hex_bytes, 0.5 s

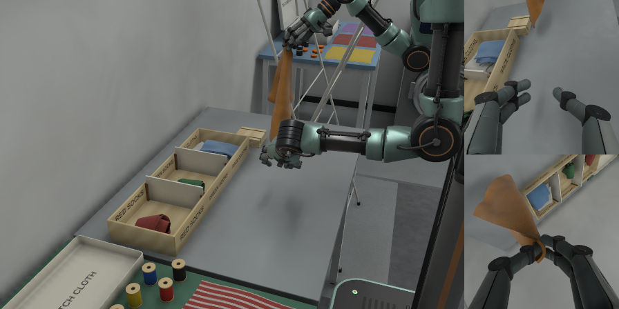R 182 426 1463, -70 71 -7, -51 -58 -64, 0, tips 0 -7 144, 12 6 146, -12 7 146. L 127 671 1124, -4 71 70, 94 26 -21, 33, tips 0 25 146, 12 -24 147, -12 -24 147. Base. Camera 800, -1 50 87, 100 1 0

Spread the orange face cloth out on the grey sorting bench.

8E08F58587548E8BE6FFF8008008008008008008008008009528627B8777AF5701B7980081D8018007F18018007F1801800800800
